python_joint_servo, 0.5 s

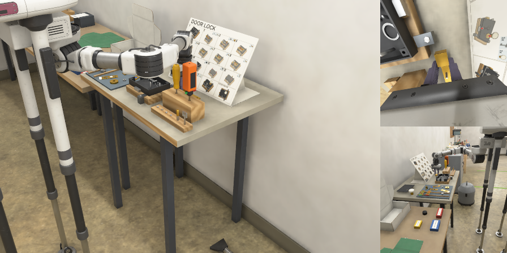R joints 69 95 -94 108 -86 85 -51, 701 -120 918, -1 0 -100, 100 1 -1, 25. Torso joints 660. Base. Camera -283 -1424 1691, 53 68 -51, 79 -62 0
arm.servo_j([1.200, 1.664, -1.637, 1.894, -1.497, 1.481, -0.893])
arm.gripper.move(0.025)
torso.move(0.660)
base.move(0.000, 0.000, 0.000)

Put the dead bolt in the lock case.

arm.servo_j([1.174, 1.762, -1.478, 2.074, -1.352, 1.560, -0.673])
arm.gripper.move(0.000)
torso.move(0.661)
